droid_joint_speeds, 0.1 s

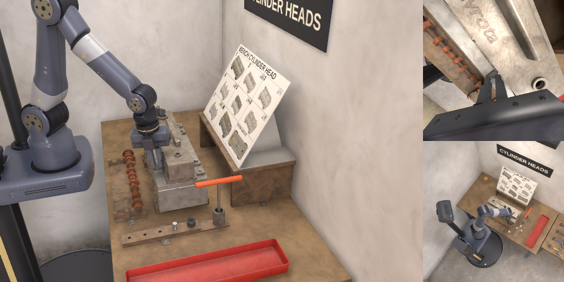R joints 33 24 108 5 43 -108, 378 -193 129, 11 0 -99, 94 -33 11, 11. Torso joints 545. Base. Camera 261 -1239 793, 24 84 -49, 96 -28 -1

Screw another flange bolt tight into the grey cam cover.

[0.00, -0.01, 0.03, -0.01, -0.06, 2.10, 1.00, 0.000, 0.000, 0.000, 0.00]
